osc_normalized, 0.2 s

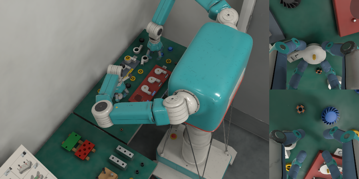R 392 -195 843, 0 1 -100, -89 45 1, 46, tips 0 -29 123, 29 0 123, 0 30 123, -29 0 123. L 437 139 831, 0 0 -100, -92 -39 0, 38, tips 0 26 122, 27 0 123, 0 -26 123, -26 0 123. Base. Camera -232 948 2415, 32 -46 -83, -86 -50 -6

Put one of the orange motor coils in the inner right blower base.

[0.152, -0.193, -0.001, -0.012, -0.010, -0.104, 0.27, 0.000, 0.000, 0.000, 0.000, 0.000, 0.000, 0.000, 0.000, 0.000, 0.000, 0.000, 0.000, -0.063, -0.031, 0.076, 0.001, 0.001, 0.511, 0.45, 0.000, 0.000, 0.000, 0.000, 0.000, 0.000, 0.000, 0.000, 0.000, 0.000, 0.000, 0.000, 0.000, 0.000, 0.000]
